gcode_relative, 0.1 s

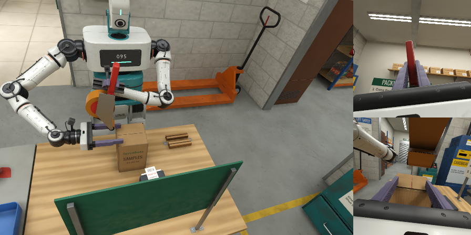R 465 -65 1023, 6 100 -4, 100 -6 0, 84. L 472 -86 1312, 77 3 64, -13 -97 21, 22. Base. Camera 1149 -168 1793, -65 36 -67, 34 93 17

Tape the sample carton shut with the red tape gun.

T2 G91 G1 X-1.2 Y-0.9 Z-1.3 A0.1 B0.2 C0.9 S0.0
